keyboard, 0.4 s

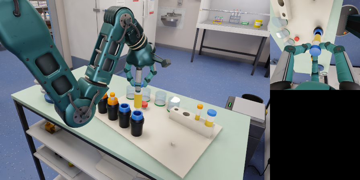R 24 298 579, 0 99 15, -91 6 -41, 27, tips 0 -21 152, 19 11 152, -19 11 152. Base. Camera 528, 2 48 88, 100 -3 0

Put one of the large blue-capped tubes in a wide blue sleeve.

> f5 x15
